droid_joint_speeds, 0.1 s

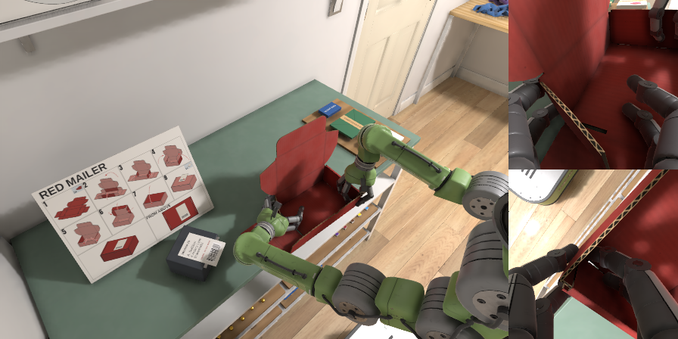R joints -11 -25 80 45 49 -123 13, 463 -96 832, -1 11 -99, 74 67 7, 3, tips 19 -22 145, 18 -4 143, -18 18 144, -18 -13 144. L joints 16 1 44 32 102 -100 13, 574 91 834, 30 -89 -33, -95 -29 -10, 73, tips 19 44 147, 18 -44 147, -18 -44 146, -18 44 147. Torso joints 698. Base. Camera 149 587 1703, 52 -44 -73, -64 -77 0

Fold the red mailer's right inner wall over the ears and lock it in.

[-0.08, -0.02, 0.02, 0.00, -0.12, -0.03, 0.09, 1.00, -0.001, -0.008, 0.011, 0.000, 0.014, 0.014, 0.010, 0.023, 0.008, 0.000, -0.020, 0.010, 0.22, 0.05, 0.19, -0.03, 0.07, -0.37, 0.33, 0.45, 0.000, 0.000, 0.000, 0.000, 0.000, 0.000, 0.000, 0.000, 0.000, 0.000, 0.000, 0.000, 0.001, 0.000, 0.000, 0.00]
